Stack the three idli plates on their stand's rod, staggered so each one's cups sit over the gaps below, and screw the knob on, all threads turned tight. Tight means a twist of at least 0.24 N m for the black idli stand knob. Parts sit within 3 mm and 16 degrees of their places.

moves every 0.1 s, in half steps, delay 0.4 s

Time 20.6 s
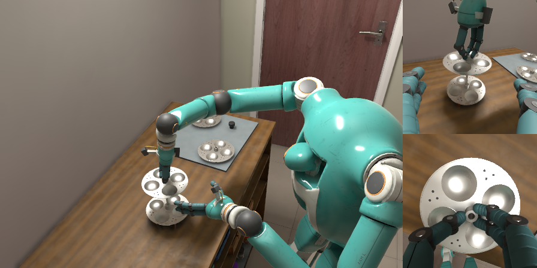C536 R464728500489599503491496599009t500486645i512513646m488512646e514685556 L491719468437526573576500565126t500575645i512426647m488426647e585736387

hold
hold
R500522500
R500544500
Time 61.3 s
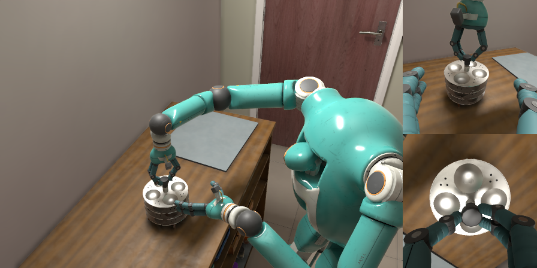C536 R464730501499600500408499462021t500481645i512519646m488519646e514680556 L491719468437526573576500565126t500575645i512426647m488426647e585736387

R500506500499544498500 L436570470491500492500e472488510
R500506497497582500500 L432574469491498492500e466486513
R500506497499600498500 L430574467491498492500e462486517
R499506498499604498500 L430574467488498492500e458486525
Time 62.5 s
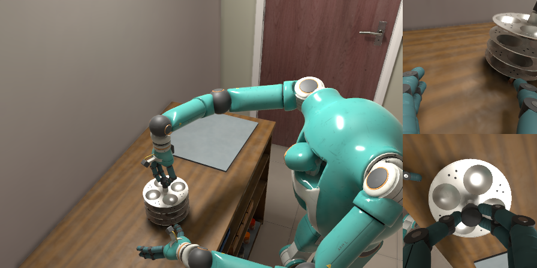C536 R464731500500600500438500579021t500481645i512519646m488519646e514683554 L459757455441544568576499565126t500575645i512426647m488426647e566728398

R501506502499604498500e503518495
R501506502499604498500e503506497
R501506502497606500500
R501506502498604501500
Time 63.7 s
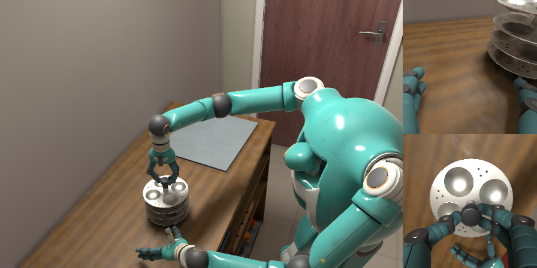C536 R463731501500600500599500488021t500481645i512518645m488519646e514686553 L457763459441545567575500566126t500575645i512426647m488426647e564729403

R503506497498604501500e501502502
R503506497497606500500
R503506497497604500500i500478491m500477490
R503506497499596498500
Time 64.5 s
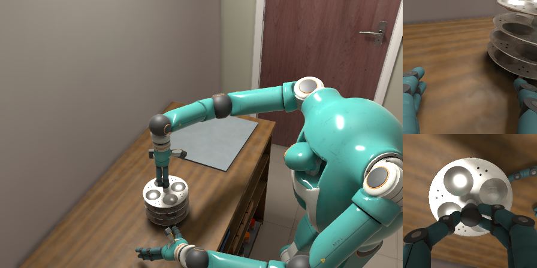C536 R464731501499600500488500401021t500481645i512518645m488519646e514687553 L457763459441545567575500566126t500575645i512426647m488426647e564729403

R500504497t500516494i500489496m500488496 L498498510
R500500497t500501500i500499500m500499500 L498496520
R503500497500496500500t500499500i500501500m500501500 L497496524
R503500497500484500500t500498500i500503500m500503500 L498498523
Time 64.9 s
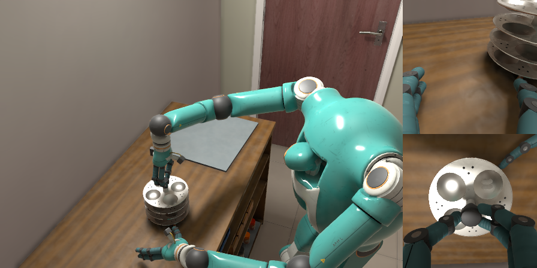C536 R464731501499600500462500407021t500481645i512518645m488519646e515688553 L457763459441545567575500566126t500575645i512426647m488426647e564729403

R500502500502448499500t500497500i500504500m500504500 L497500518
R500502500502414499500t500493500i500508501m500508500 L496502517
R498500501502402499500t500492500 L494502515
R497500500500398500500 L496502514
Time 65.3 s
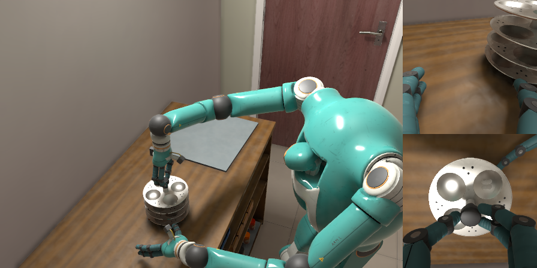C536 R464731501500600500463500407024t500478646i512519646m488520646e514688553 L456762462441545567575500566126t500575645i512426647m488426647e563729404

R497500500500398500500t500497500i500503500 L496504511
R498500501503398500500 L499506508
R500500500503398500500t500501500 L501506504
R500500500502398499500 L500510500
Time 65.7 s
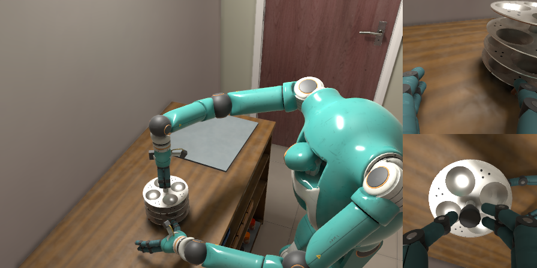C536 R464731501500600500517500402037t500472646i512526646m488526646e514686553 L455762466441545567575500566126t500575645i512426647m488426647e562728407

R500500500502396499500 L499510498
R499502498503398500500 L500510500
R499502498502398499500
R499500498502398499500
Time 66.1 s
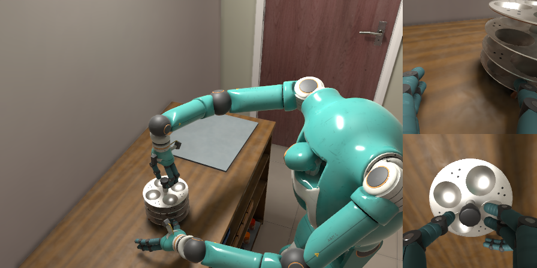C536 R464731501500600500581500442042t500469646i512529646m488529646e514683554 L455763468441545567575500566126t500575645i512426647m488426647e562728408

R498500501500396500500
R500500500500396500500 Lt500499501
R500500500503398500500 Lt500498501
R499500498503398500500
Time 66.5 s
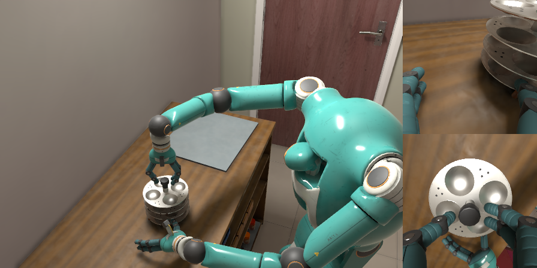C536 R464731500500600500599500516041t500470646i512529646m488529646e514681554 L455764468441545567575499566126t500576645i512426647m488426647e561728409

R500500500502398499500
R500500500502398499500
R500500500500398500500
R500500500500396500500
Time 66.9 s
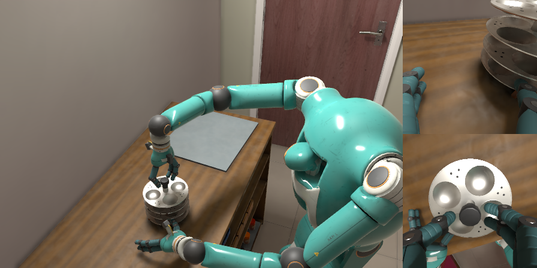C536 R464731500500600500559500581041t500470646i512529646m488529646e513679555 L455764468441545568575499566126t500576646i512426647m488426647e561728409

R500500500503396500500
R500500500503398500500
R500500500502398499500
R498498501502398499500e500502503
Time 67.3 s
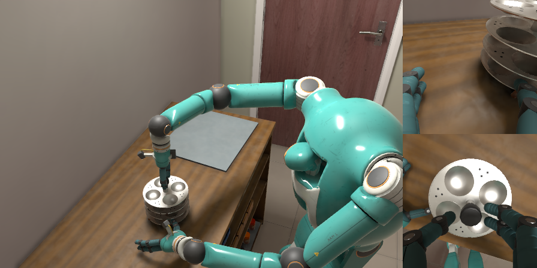C536 R464731500500600500486500599041t500470646i512529646m488529646e513678555 L455764468441545568575499566126t500575646i512426647m488426647e561728409

R498500501500398500500 Lt500498500
R501502502502398499500
R500498500503398500500
R500500500503404500500
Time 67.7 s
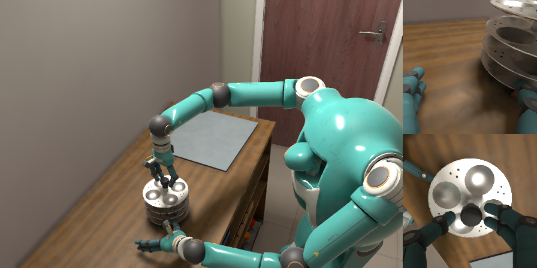C536 R464731500500600500420500560041t500470646i512529646m488529646e513676556 L455764468441545568575499566126t500575646i512426647m488426647e561728409

R500502500500440500500 Lt500498501
R498500501500478500500
R498500501
hold
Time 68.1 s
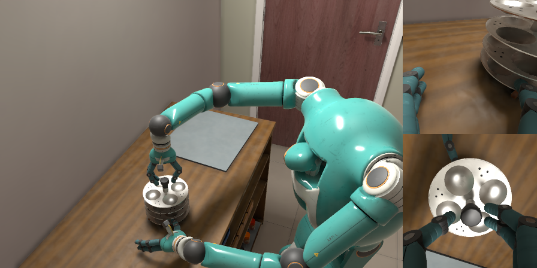C536 R464731500500600500401500487041t500470646i512529646m488529646e513676556 L455764468441545568575499566126t500575645i512426647m488426647e561729409

Rt500505500i500496500m500496500
R500502500500498500500 Lt500498502
Rt500505500i500496500m500496500
R501500502t500505500i500496500m500496500
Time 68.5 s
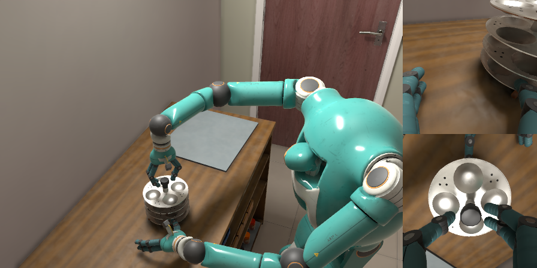C536 R464731500500600500408500461041t500470646i512529646m488529646e513676556 L455764468441545568575499566126t500575645i512426647m488426647e561728409

R501500502500502500500t500505500i500496500m500496500 L500506500t500497501
R500500500500506500500t500505500i500496500m500496500
R499500498499506498500t500505500i500496500m500496500
R500500500499508498500t500501500i500496500m500501500 Lt500498500
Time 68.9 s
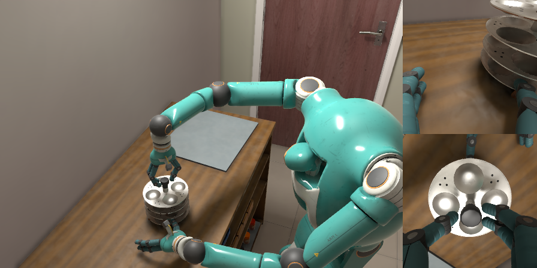C536 R464731500499600500408500460033t500475646i512525646m488525646e513676556 L455764468441545568575499566126t500575646i512426647m488426647e561728409

R500502500500512500500i500495500m500501500
R498502501500522500500t500508498i500496499m500495499
R500502500500536500500t500519492i500488495m500485495
R500502500500566500500t500521491i500487495m500484495
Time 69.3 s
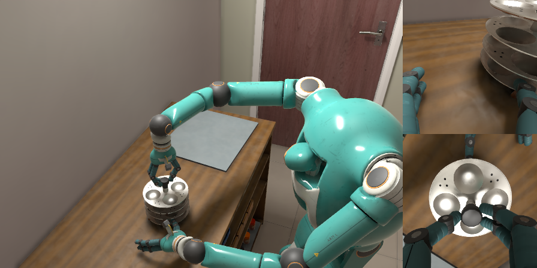C536 R464731500500600500407500463025t500479646i512521646m488522647e513676557 L455764468441545568575499566126t500575646i512426647m488426647e561728409

R497502500498592501500t500521490i500485494m500484494
R497502500497604500500t500521490i500484494m500483494
R498502501497608500500t500523489i500482494m500482494
R498502501497608500500t500526487i500480492m500479492
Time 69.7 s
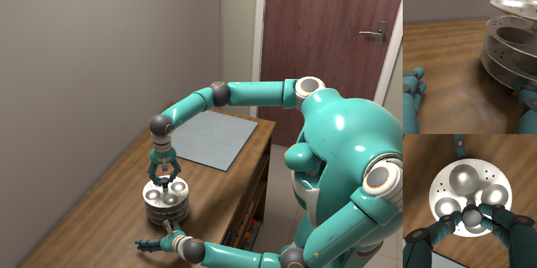C536 R465731500500600500401500486022t500482645i512520646m488522646e513676556 L455764468441545567575499566126t500575645i512426647m488426647e561728409

R498502501500608500500t500528485i500478491m500477491
R500502503500608500500t500529484i500477490m500476491 Lt500497502
R500504503497606500500e503514500
R500504503497606500500
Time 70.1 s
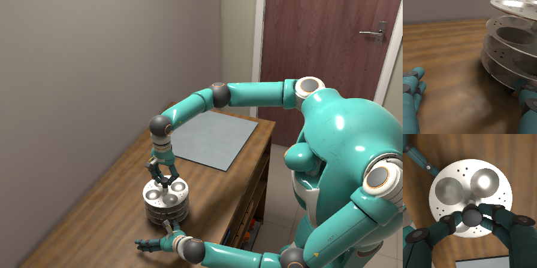C536 R464731500500600500420500560021t500482645i512520646m488521646e513677556 L455764468441545567575499566126t500575645i512426647m488426647e561728409

R503504503497608500500
R501506502497608500500
R501506502499608498500
R501506502499608498500
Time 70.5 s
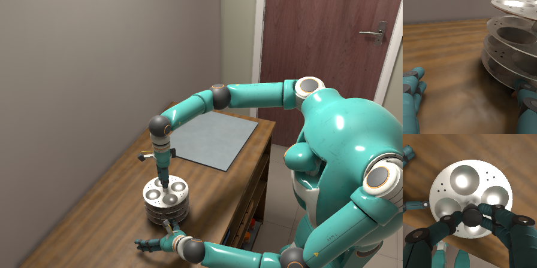C536 R464731500500600500488500599021t500482645i512519646m488521646e513678555 L455764468441545567575499566126t500575646i512426647m488426647e561728409

R503506500497608500500 Lt500498500
R503506500498606501500
R503506500498606501500
R503506500497608500500
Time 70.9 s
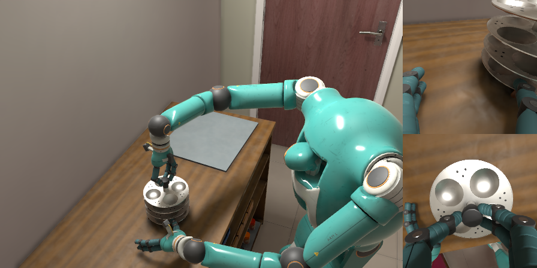C536 R463731500500600500565500576021t500482645i512519646m488521646e513679555 L455764468441545567575499566126t500575646i512426647m488426647e561728409

R503506500497608500500e503518500
R502506499498606501500
R502506499498606501500
R503506497497608500500
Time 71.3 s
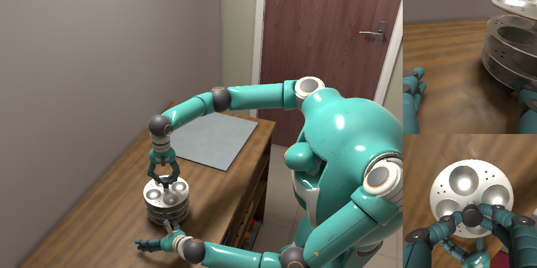C536 R464731501500600500600500506021t500482645i512519645m488521646e514681555 L455764468441545568575499566126t500575645i512426647m488426647e561728409

R502506496497608500500
R502506496498606501500
R503506495498606501500
R502506496497606500500
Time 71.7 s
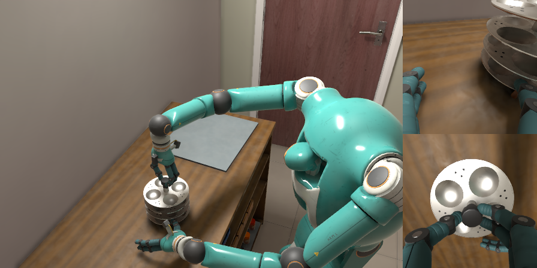C536 R464732501500600500573500431021t500482645i512519645m488521646e514683555 L455764468441545568575499566126t500575645i512426647m488426647e561728409

R500506494499600498500
R500506494500562500500 Lt500497502
R499506496500522500500
hold
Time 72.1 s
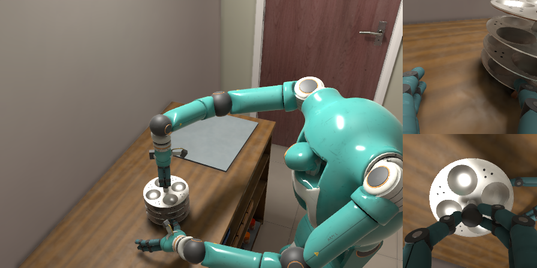C536 R464732501499600500500500400021t500482645i512519645m488520646e514685555 L455764468441545567575499566126t500575645i512426647m488426647e561728409

hold
R499504496t500523489i500483494m500483494 Lt500498501
R499502496t500508497i500494498m500494498
R499502496500492500500t500499500i500501500m500501500 Lt500498500
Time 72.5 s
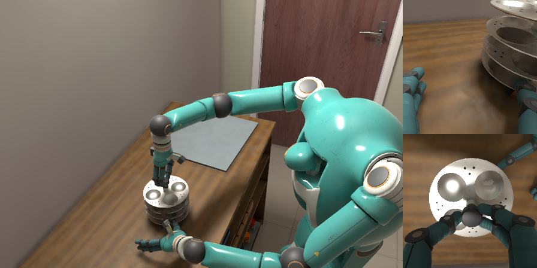C536 R464732501500600500462500407021t500482645i512519645m488520646e514687554 L455764468441545567575499566126t500575646i512426647m488426647e561728409

R499502496500480500500t500498500i500502500m500502500
R499502498500446500500t500498500i500504500m500504500 Lt500498500
R499502498500412500500t500497500i500504500m500504500
R497500500502396499500t500492500i500508501m500508501
R497500500503394500500t500491500i500506501m500505501e499494498
R497500500503394500500i500505501
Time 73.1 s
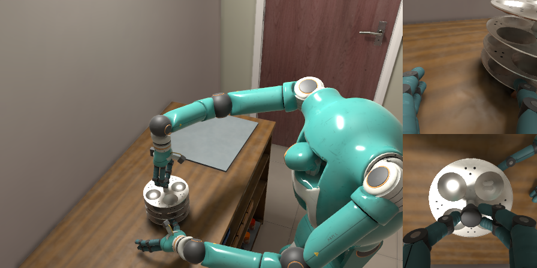C536 R464732501500600500468500405025t500479645i512520646m488522646e514686554 L455764468441545568575499566126t500575645i512426647m488426647e561728409

R499502498502394499500t500498500m500501500
R498500501502396499500
R500502500502394499500 Lt500498501
R499502498502394499500
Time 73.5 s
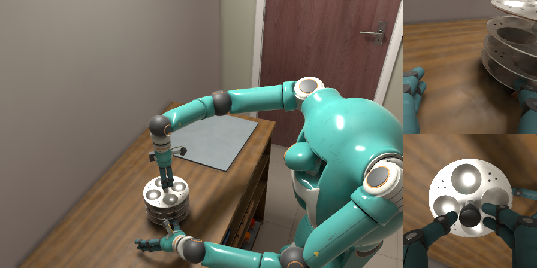C536 R464732501500600500539500408038t500472646i512526646m488528647e514685554 L455764468441545567575499566126t500575645i512426647m488426647e561728409

R499502498502394499500
R499500498501394502500
R500500500501394502500 Lt500498501
R500500500502394499500
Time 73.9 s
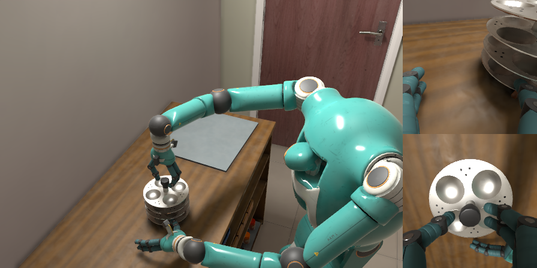C536 R464732501500600500593500464042t500469646i512528647m488529647e514682555 L455764468441545567575499566126t500575645i512426647m488426647e561728409

R499502498502394499500
R499502498502396499500 Lt500498501
R500502500503396500500
R500500500503394500500
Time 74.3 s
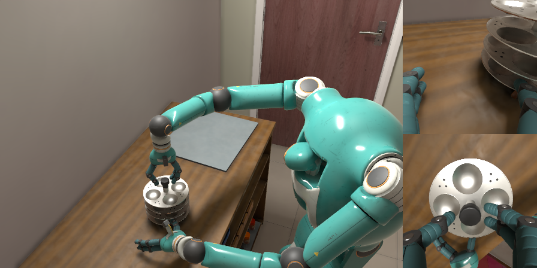C536 R464732500499600500591501542042t500469646i512528647m488529647e514680555 L455764468441545567575499566126t500575645i512426647m488426647e561728409

R500500500502394499500e498502501
R500500500502394499500
R500502500502394499500
R500498500501394502500
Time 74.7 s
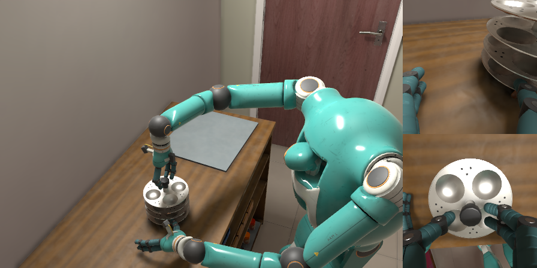C536 R464732500500600500533500594042t500469646i512528647m488529647e513679555 L455764468441545567575499566126t500575646i512426647m488426647e561728409

R501502502502394499500
R500502500502394499500 Lt500499501
R500500500503394500500
R500500500503394500500
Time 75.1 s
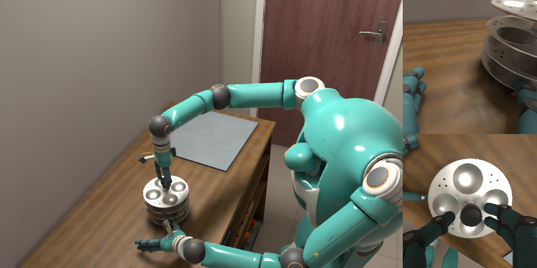C536 R464732500500600500455500589042t500469646i512528647m488529647e513678556 L455764468441545567575499566126t500575646i512426647m488426647e561728409

R498500501502394499500
R500502503502394499500 Lt500499500
R500502503502402499500
R500500500502438499500
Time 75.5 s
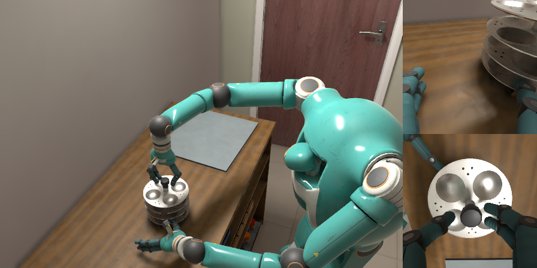C536 R464732500500600500404500530042t500469646i512528647m488529647e513677556 L455764468441545567575499566126t500575646i512426647m488426647e561728409

R499500498500478500500 Lt500499500
hold
hold
R501500502500498500500t500504500i500496500m500496500
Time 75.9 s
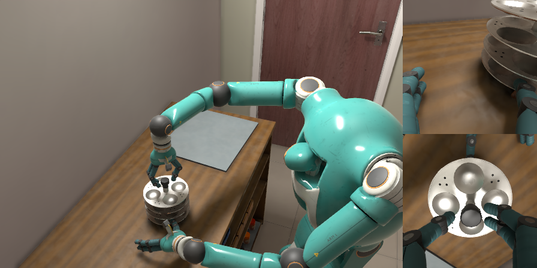C536 R464732501500600500411500454042t500469646i512528647m488529647e513676557 L455764468441545567575499566126t500575646i512426647m488426647e561728409

R501498502t500505500i500495500m500495500
Rt500505500i500495500m500495500
R500500500500502500500t500505500i500495500m500495500
R500502500500506500500t500505500i500495500m500495500
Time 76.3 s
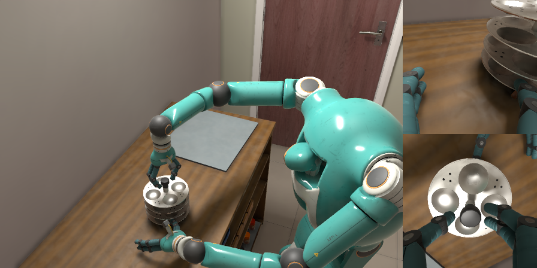C536 R464732501500600500416500445042t500469646i512528647m488529647e513676556 L455764468441545567575499566126t500575645i512426647m488426647e561728409

R500502500500506500500t500505500i500495500m500495500
R500500500500508500500t500505500i500495500m500499500
R500500500500512500500t500505500i500499500
R500500500500522500500t500506498i500495498m500494498
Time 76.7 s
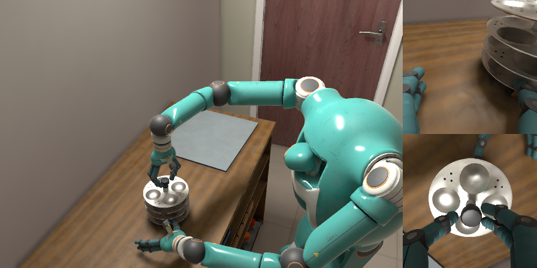C536 R465731501500600500417500445032t500475646i512523647m488524647e513675557 L455764468441545567575499566126t500575645i512426647m488426647e561728409

R500502500500536500500t500517493i500486495m500484495
R500502500499562498500t500526487i500478491m500476491
R500502500497588500500
R500502500498600501500t500526487i500478491m500476491
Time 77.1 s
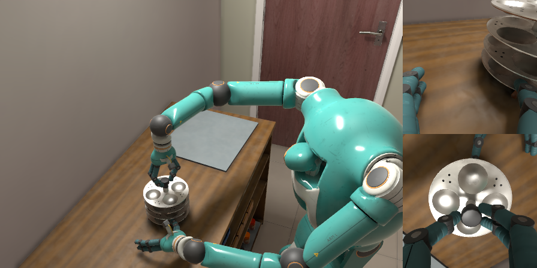C536 R465731501500600500413500451025t500479646i512520647m488523647e513675557 L455764468441545567575499566126t500575645i512426647m488426647e561728409

R498502501498604501500t500526487i500478491
R498502501497604500500t500527486m500476490e502512496
R498502501497604500500t500529485i500476490m500475490
R498504501499604498500m500474489
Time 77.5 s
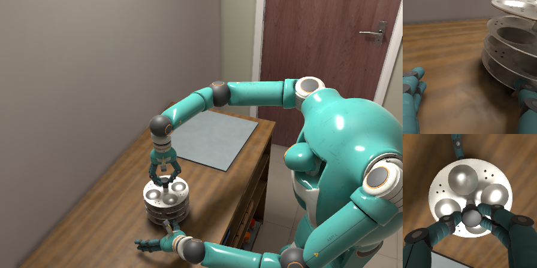C536 R465732500500600500400500494021t500481645i512519646m488521647e513676557 L455764468441545567575499566126t500575645i512426647m488426647e561728409

R500504500499602498500
R500504500498602501500
R500504500498602501500
R501504502497604500500 Lt500498501
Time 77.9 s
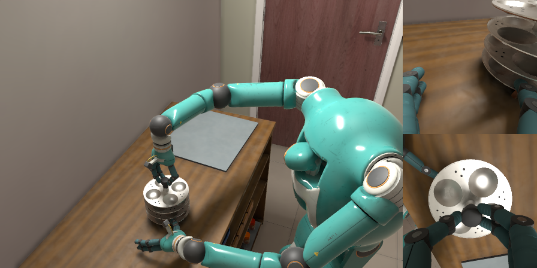C536 R464732500500600500425500566021t500481645i512518646m488520646e514678556 L455764468441545567575499566126t500575645i512426647m488426647e561728409

R501506502497604500500
R501506502497602500500
R503506500497602500500
R502506499497604500500
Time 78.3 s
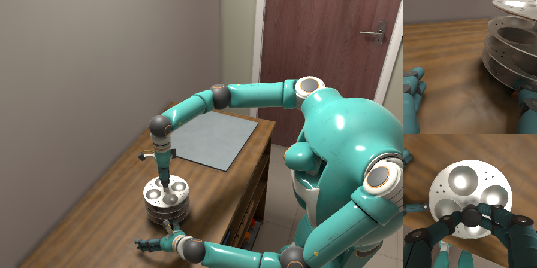C536 R464732500499600500493500600021t500481645i512518646m488520646e514678555 L455764468441545567575499566126t500575645i512426647m488426647e561728409

R502506499497604500500
R502506499497602500500e500516500
R503506497498602501500
R503506497498602501500
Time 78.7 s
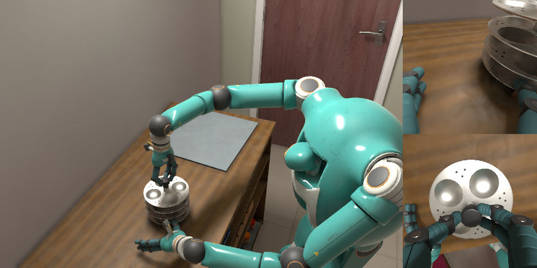C536 R464732501500600500565500576021t500481645i512518646m488520646e514679555 L455764468441545567575499566126t500575645i512426647m488426647e561728409

R503506497497602500500t500530484m500476490
R503506497497602500500
R502506496498602501500 Lt500499500
R502506496498602501500
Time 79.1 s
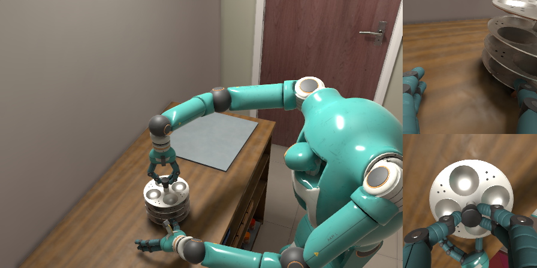C536 R464732501500600500600500507021t500481645i512518646m488520646e514682555 L455764468441545567575499566126t500575646i512426647m488426647e561728409

R502506496498602501500
R502506496497602500500
R503506495497602500500e502520493
R502506493498602501500 Lt500498501
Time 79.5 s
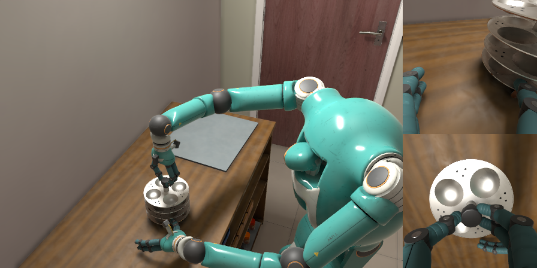C536 R464732501500600500576500435021t500481645i512518646m488520646e514683555 L455764468441545567575499566126t500575646i512426647m488426647e561728409

R500506494500596500500
R502506496500560500500 Lt500497501
hold
Lt500497501
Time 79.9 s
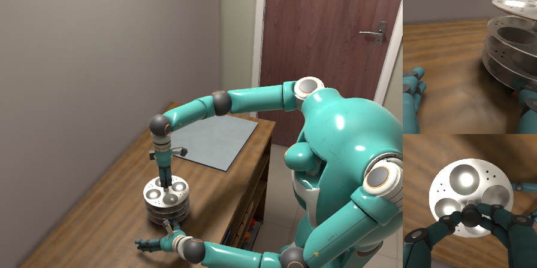C536 R464732502500600500508500400021t500481645i512518646m488520646e514686555 L455764468441545567575499566126t500575645i512426647m488426647e561728409

hold
Rt500523489i500482493m500481493 Lt500497502
R499504496t500508497i500494498m500493498 Lt500496502
R499502496t500499500i500501500m500501500
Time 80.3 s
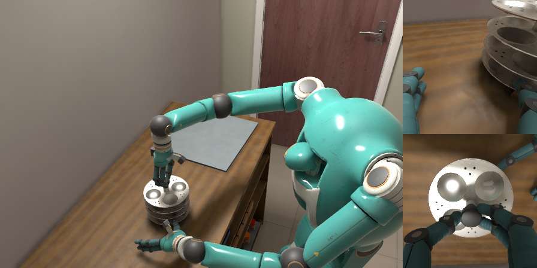C536 R465732501500600500463500407021t500481645i512518646m488520646e514687554 L455764468441545567575499566126t500575645i512426647m488426647e561728409

R500500497500494500500t500498500i500502500m500502500
R500502497500482500500t500498500i500503500m500503500
R499502498500446500500t500497500i500504500m500504500
R499500498502410499500t500492500i500509500m500509500
R497498500502394499500t500491500m500506500 Lt500497501
R497500500502394499500t500494500
